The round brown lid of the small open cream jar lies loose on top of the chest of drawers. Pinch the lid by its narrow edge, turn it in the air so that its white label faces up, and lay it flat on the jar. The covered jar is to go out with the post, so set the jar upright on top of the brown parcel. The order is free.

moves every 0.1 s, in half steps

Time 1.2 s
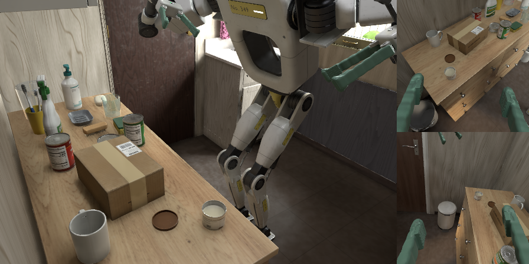C529 R486555544538539416420468449124e436571662 L574558413423563506523518596124e683514469

hold
R491502492 L492508498
R477502481499500496500 L482522497500498500500
R463502468494502487500 L467540493503492496500
R453504458490504480500 L455552491505484493500
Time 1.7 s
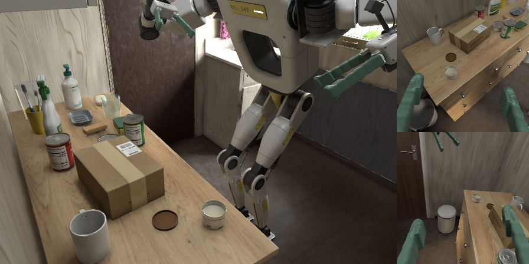C529 R480556539540534415418472451124e437574660 L569564412424565504519517597124e682515467

R446504455487506473500 L449558490508476491500
R444502454486506467497 L449560490508470489500
R446502455487508465500 L451560490509468487500
R446502455485508464496 L451560490509466487497
R444502454484508466500 L451560488509466487500
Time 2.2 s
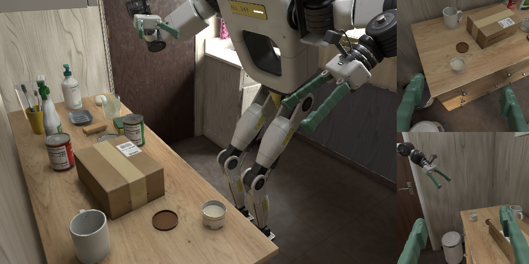C529 R465556526542510410410494457117e445589657 L555580409432573489492507599121e674519456

R444504454484508466497 L449560488509468485495
R446502455484508466500 L449560490511468486500
R446502455485508464496 L451560490511466488500
R443502456485508464500 L451560490509466487500
R443502456485508464497 L451560490509468487495
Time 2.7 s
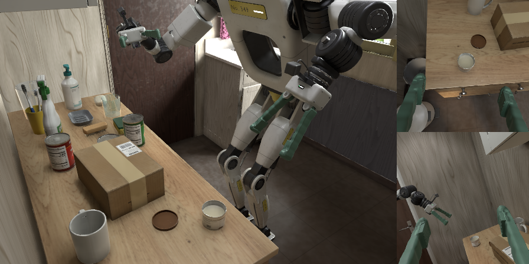C529 R450557514535484408409519462108e452600648 L541597406447582478462500593116e657529439

R444502454485508464500 L451562490509468485500
R444504454486508467497 L451560490509466485500
R445504457486508469500e530528443 L451560490509466487500e392556460
R445502457487506471496e528522442 L451560492509468487496e390544468
R452504462492504478500 L451560492509468485500e389532474
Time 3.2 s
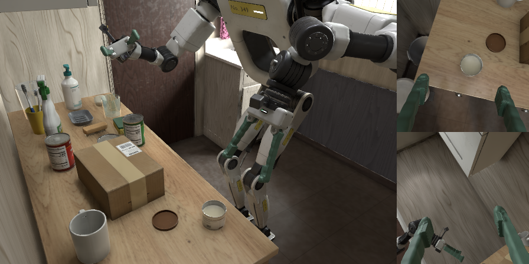C529 R436558501523464409416540463100e460608633 L528613403465590473436498577109e630545427

R461502470496504487500 L451560492509468485500e390516480
R475502481 L451558492509470487500e396510488
L453558493506476491495e407504494
R500500500 L460550494503484494500e427496498
R502500500 L471536494501492496500e453492499
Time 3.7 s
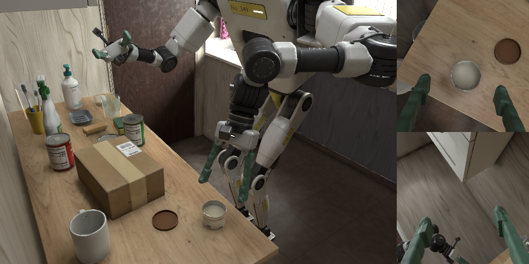C529 R431558498520463409417543464100e459607628 L516628401479594473421500561104e604547423

R502500500498500500500 L482520497500496500500e476494499
L492508498
R500500500500500500500
hold
hold
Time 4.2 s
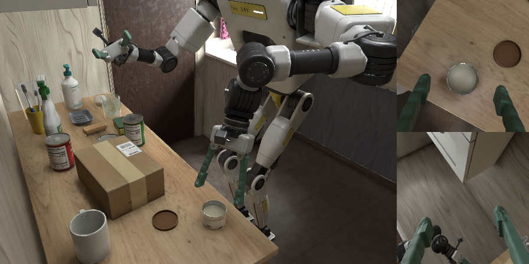C529 R431558498520462410417543464100e460607628 L514630401479594472420500560104e601547423

L498508498
L497522495500500500495
L493536493
L492548488500500500488
L491550486
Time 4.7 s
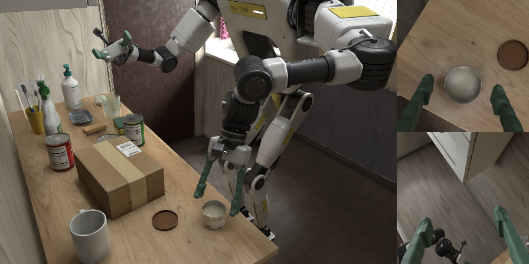C529 R431558498520462410417543464100e460607628 L513639399480594473420500560092e599550424

L492546488500500500492
L493536493
L497528493
L497516495
hold
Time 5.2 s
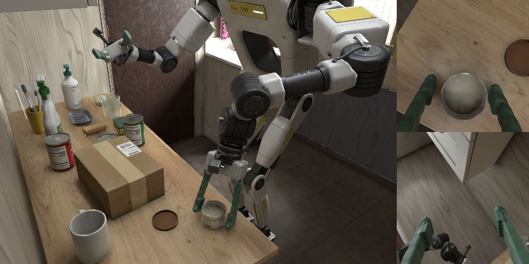C529 R431558498520462410417543464100e460607628 L511647397480594473420500560086e597554424

hold
L500500500500500500470
L500500500
hold
hold
hold
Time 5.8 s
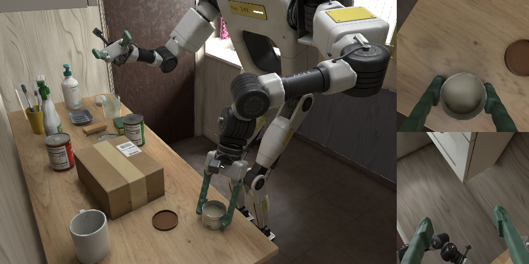C529 R431558498520462410417543464100e460607628 L511647397480594473420500560062e597554424

hold
hold
hold
L491486506
L481470515500502500500
L469452522500504500500
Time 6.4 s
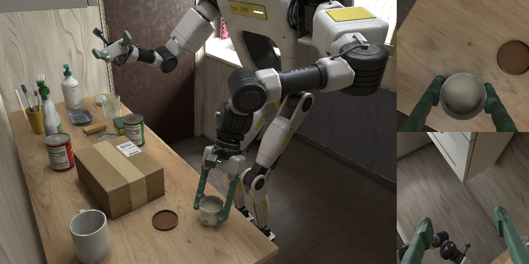C529 R431558498520462410417543464100e460607628 L509643399479594473421500561061e595553424

L460440529500506500500
L450432537500510500500e457468502
L441430543500514500500e449448502
L436432547500516500500e446434504
L434436548500518498500e441430509
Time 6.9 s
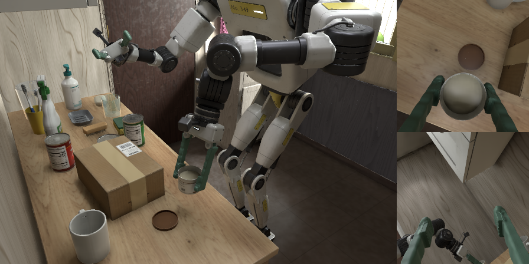C529 R431559498520462410417543464100e460607628 L493625410476594475428500570061e584542425

L431442552500520498500e438434514
L426448553500518500500e435448520
L424458554500518500500e436462524
L420466556500518500500
L417478557500518502500
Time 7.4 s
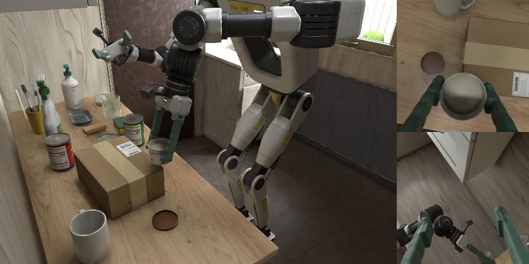C529 R431558498520462410417543464100e460607628 L472613424473594480442500581061e566529430

L417488561500518502500
L417496561500518502500
L417502561500518500500
L417508561500518500500
L417510559500516502500
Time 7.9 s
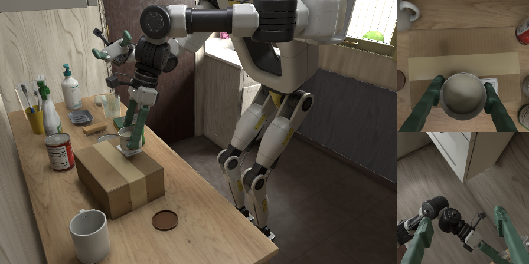C529 R431558498520462410417543464100e460607628 L449614440470594485456500590061e545529442

L424516554500512502500
L436520547500510502500
L455526534
L474526519
L488516508
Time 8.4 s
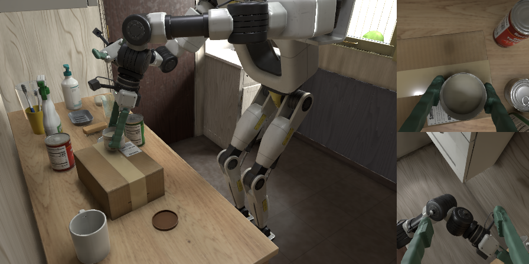C529 R431558498520462410417543464100e460607628 L436620450468594487462500592061e532533454

L498504502500500500500
hold
hold
L500500500
L500504500
L500508500
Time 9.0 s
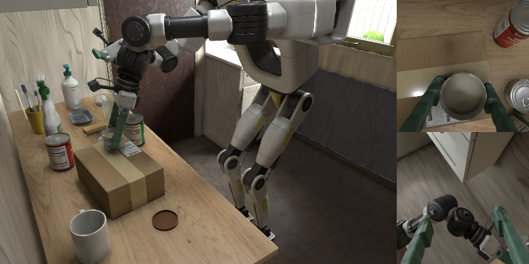C529 R431558498520462410417543464100e460607628 L436620449468594487462500592061e531534455

L500510500
L500508502
L500508502
L500498500
hold
